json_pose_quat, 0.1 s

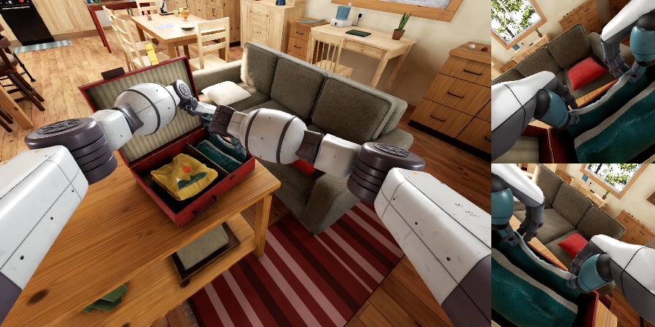R 876 20 861, 6 2 -100, 82 -58 4, 7, tips 22 48 154, 30 77 155, 6 75 155. L 987 141 863, -1 -6 -100, -63 78 -4, 8, tips 21 -50 154, 30 -80 155, 6 -77 155. Base. Head 0 45. Camera 196 0 1450, 71 0 -71, 0 -100 0
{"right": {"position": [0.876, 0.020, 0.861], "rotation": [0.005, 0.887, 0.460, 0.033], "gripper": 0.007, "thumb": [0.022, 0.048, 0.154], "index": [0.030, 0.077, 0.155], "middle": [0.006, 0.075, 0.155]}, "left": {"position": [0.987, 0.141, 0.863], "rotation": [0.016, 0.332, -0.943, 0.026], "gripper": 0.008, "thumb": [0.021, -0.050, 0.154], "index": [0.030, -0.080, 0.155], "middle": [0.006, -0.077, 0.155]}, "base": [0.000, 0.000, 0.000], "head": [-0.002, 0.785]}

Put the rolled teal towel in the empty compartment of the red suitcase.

{"right": {"position": [0.875, 0.020, 0.865], "gripper": 0.000, "thumb": [0.022, 0.054, 0.153], "index": [0.030, 0.074, 0.154], "middle": [0.006, 0.072, 0.155]}, "left": {"position": [0.986, 0.141, 0.868], "rotation": [0.015, 0.332, -0.943, 0.027], "gripper": 0.000, "thumb": [0.021, -0.054, 0.152], "index": [0.030, -0.079, 0.154], "middle": [0.006, -0.075, 0.154]}}
